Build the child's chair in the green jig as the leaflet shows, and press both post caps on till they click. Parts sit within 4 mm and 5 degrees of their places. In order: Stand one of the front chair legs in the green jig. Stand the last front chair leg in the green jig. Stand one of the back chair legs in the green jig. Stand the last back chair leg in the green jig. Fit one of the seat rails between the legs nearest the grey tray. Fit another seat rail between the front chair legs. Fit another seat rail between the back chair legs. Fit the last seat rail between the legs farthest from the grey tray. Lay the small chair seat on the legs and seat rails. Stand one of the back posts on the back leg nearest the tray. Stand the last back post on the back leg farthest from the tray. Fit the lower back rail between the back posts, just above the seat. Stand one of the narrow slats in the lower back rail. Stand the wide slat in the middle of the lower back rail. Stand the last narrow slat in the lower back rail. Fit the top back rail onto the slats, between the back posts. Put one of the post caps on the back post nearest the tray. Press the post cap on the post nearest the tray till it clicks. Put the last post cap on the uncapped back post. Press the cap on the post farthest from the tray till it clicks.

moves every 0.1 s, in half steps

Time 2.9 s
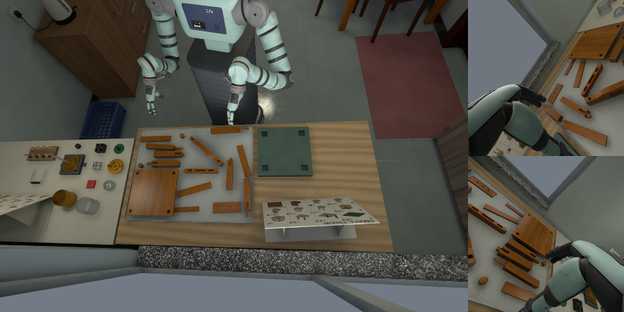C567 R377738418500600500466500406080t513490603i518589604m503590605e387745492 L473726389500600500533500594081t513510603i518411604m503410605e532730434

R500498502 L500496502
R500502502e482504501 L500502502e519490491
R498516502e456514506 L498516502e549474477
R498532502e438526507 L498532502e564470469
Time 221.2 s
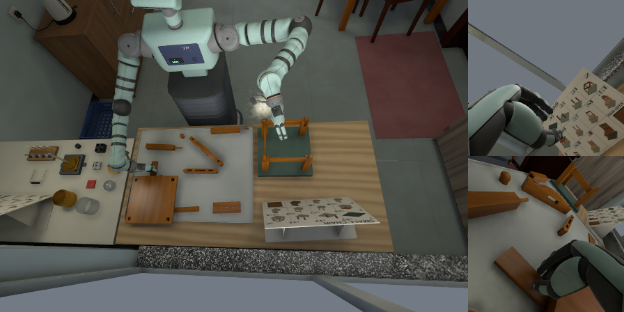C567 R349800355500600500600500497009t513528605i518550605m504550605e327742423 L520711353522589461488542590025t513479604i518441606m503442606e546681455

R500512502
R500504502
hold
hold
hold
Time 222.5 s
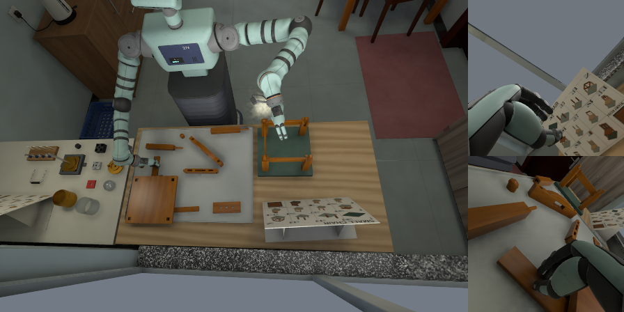C567 R351800363499600500600501498008t513529605i518550605m503550605e322748432 L520711353522589461488542590025t513479604i518441606m503442606e546681455

R498454502t501500500
R499444504t499500500
R499452504m501500500
R500466502
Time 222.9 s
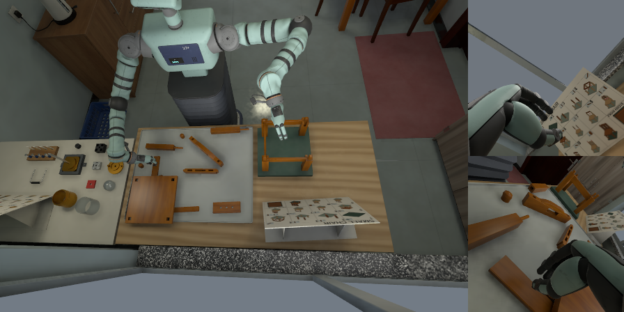C567 R351790363500600500600500497008t513529605i518550605m503551605e318745432 L520711353522589461488542590025t513479604i518441606m503442606e546681455

R498482500
R498492502
hold
hold
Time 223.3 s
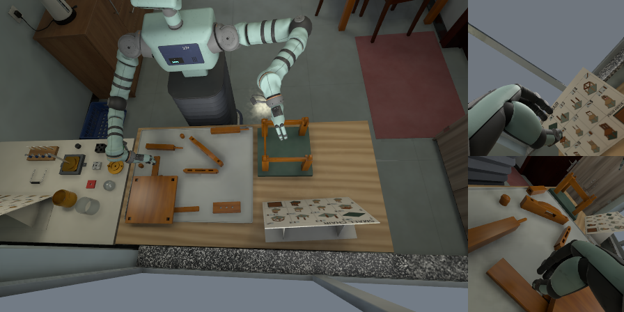C567 R351788363500600500600500497008t513529605i518550605m504551605e317744432 L520711353522589461488542590025t513479604i518441606m503442606e546681455

R497498486t500497500i500502500m500502500
R496500472t500491500i500508500m500508500
R496510466t500486500i500513500m500513500
R494522466498502498500t500483500i500517500m500516500
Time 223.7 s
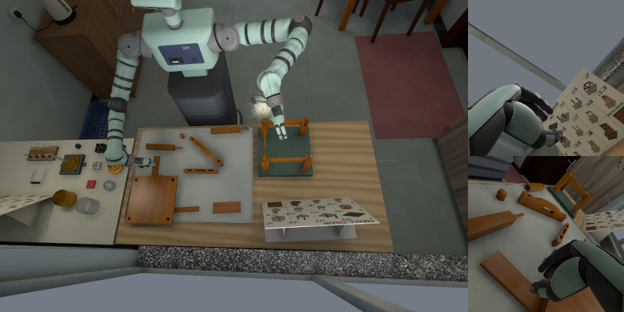C567 R351789358500600501600500498022t513522605i518557605m504557605e321742427 L520711353523589461488542590025t513479604i518441606m503442606e546681455

R496526480t500484500i500516500m500515500
R499522496
R498510502
R499502504500500502500m500502500
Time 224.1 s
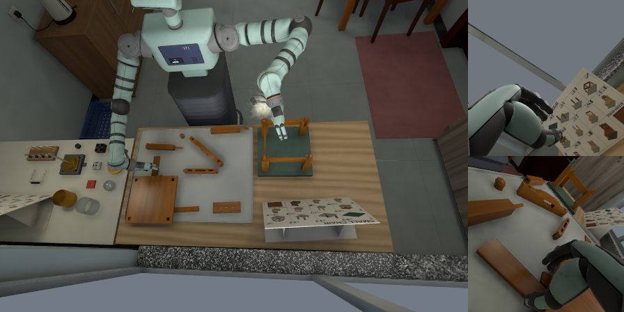C567 R350794355501600500600499497052t513507605i518572605m504572605e324742425 L520711353522589461488542590025t513479604i518441606m503442606e546681455

hold
hold
R500510500
R500522502498500500500
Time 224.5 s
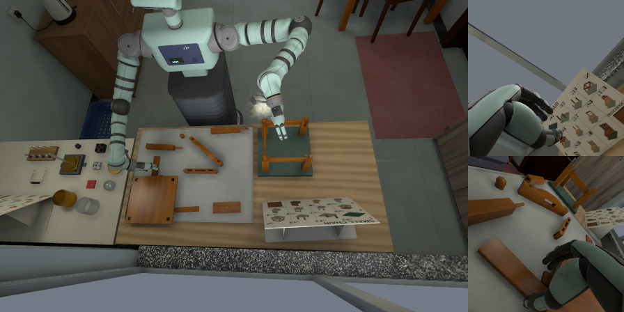C567 R350796355500600500600500497053t513506605i518572605m504572605e325742424 L520711353522589461488542590025t513479604i518441606m503442606e546681455

R500528502
R498528502
R498520502
R499514504
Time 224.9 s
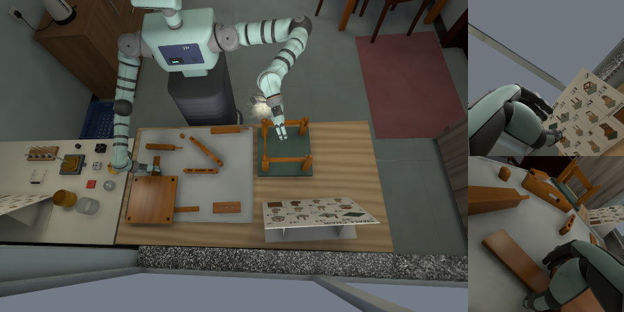C567 R350802355500600500600500497053t513506605i518572605m504572605e328742423 L520711353522589461488542590025t513479604i518441606m503442606e546681455

R499506504
R498500502
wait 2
Rt500502500i500497500m500497500
Rt500505500i500495500m500495500
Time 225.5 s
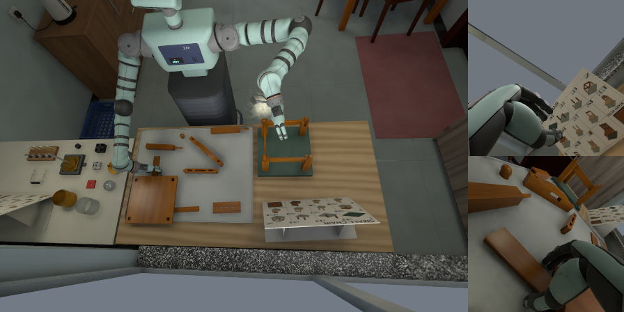C567 R350803355500600500600500497053t513506605i518572605m504572605e328743423 L520711353522589461488542590025t513479604i518441606m503442606e546681455

hold
Rt500504500i500495500m500495500
Rt500504500i500495500m500495500
Rt500504500i500495500m500495500
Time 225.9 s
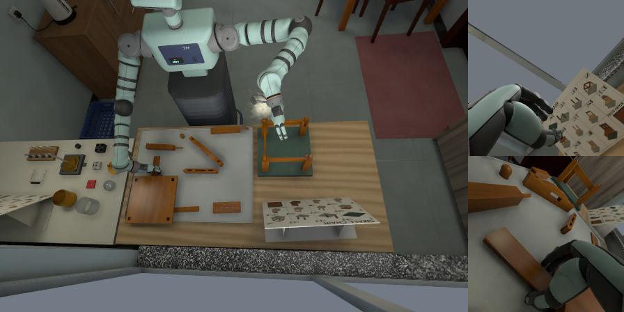C567 R350803355500600500600500497043t513510605i518567605m504567605e328743423 L520711353522589461488542590025t513479604i518441606m503442606e546681455

Rt500504500i500495500m500495500
Rt500504500i500495500m500495500
Rt500504500i500495500m500495500
Rt500505500i500495500m500495500
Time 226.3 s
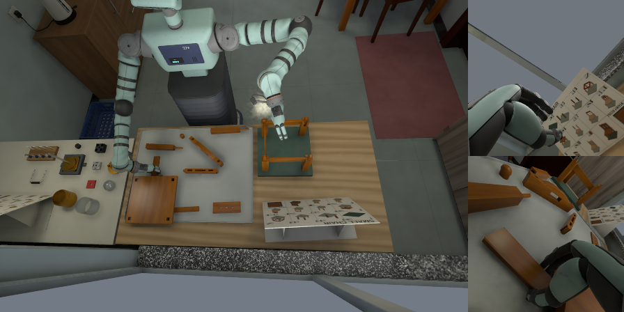C567 R350803355500600500600500497035t513514605i518562605m504561605e328743423 L520711353522589461488542590025t513479604i518441606m503442606e546681455

Rt500505500i500494500m500498500
Rt500500499i500494500m499500500
Rt500503499i500498499m500499499
Rt500507499i500496499m500497499
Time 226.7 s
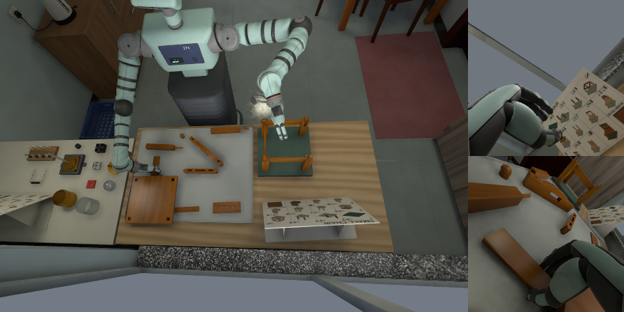C567 R350803355500600500600500497033t513514605i518560606m503560606e328743423 L520711353522589461488542590025t513479604i518441606m503442606e546681455

Rt501513498i500494498m500496499
Rt501515498i500492498m500495499
Ri500491498
Rt501513498
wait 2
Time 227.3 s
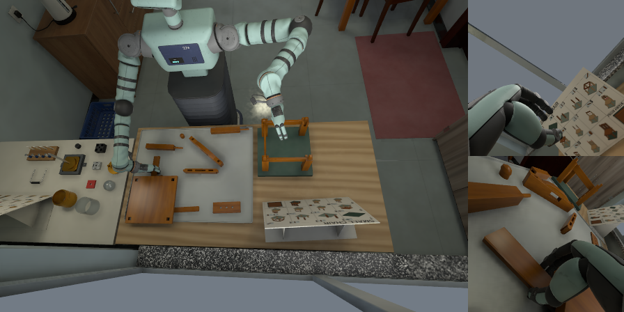C567 R350803355500600500600500497030t513516605i518559605m504559605e328743423 L520711353522589461488542590025t513479604i518441606m503442606e546681455

R496492517506500499500
R491484533512500499500
R487480542516500498500
R487480550518500498500
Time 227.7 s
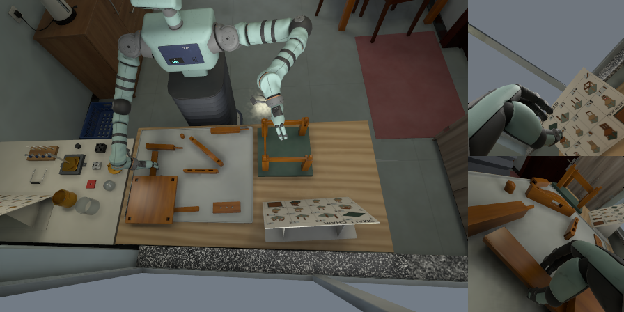C567 R348800362500600509600500497030t513516605i518559605m504559605e324744427 L520711353522589461488542590025t513479604i518441606m503442606e546681455

R487480552520500500500
R487482550520500500500
R488486540518500498500
R492490528512500499500
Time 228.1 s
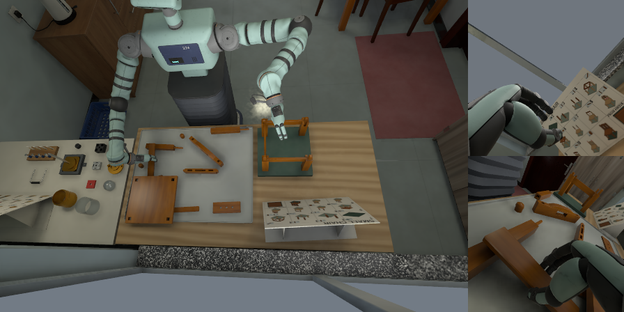C567 R346797372501598522600500497030t513516605i518559605m504559605e319745432 L520711353522589461488542590025t513479604i518441606m503442606e546681455

R495494515
R497496507504498499500
hold
R500496502
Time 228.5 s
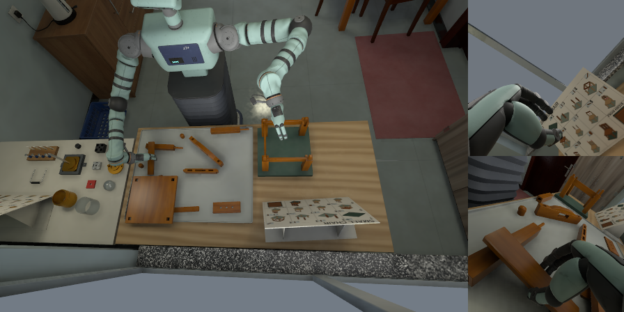C567 R346797373501597524600500497030t513516605i518559605m504559605e318745432 L520711353522589461488542590025t513479604i518441606m503442606e546681455

R500494502
R498480502
R500464502500502500500
R504442499502504500500
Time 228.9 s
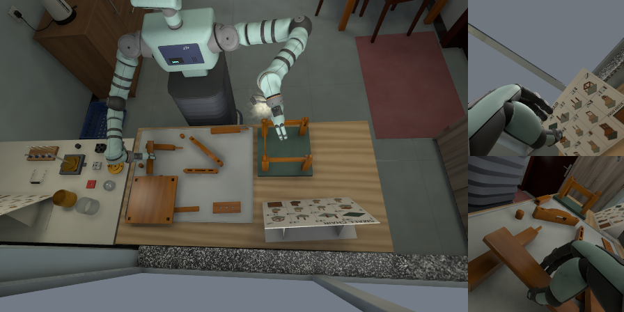C567 R346792373501597524600500496030t513516605i518559605m504559605e316744432 L520711353522589461488542590025t513479604i518441606m503442606e546681455

R511426495508508500500
R530426487521520501500
R545434480533534501500
R552442478539538501500
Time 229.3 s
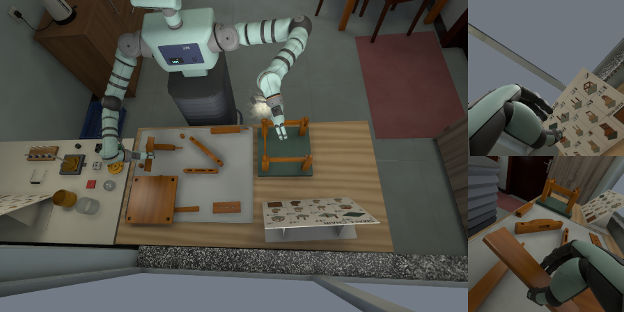C567 R354776370506591541597504478030t513516605i518559605m504559605e315737427 L520711353523589461488542590025t513479604i518441606m503442606e546681455

R552448478540538503500
R552450478538538504500
R550450478537538502500
R550452478537540502500
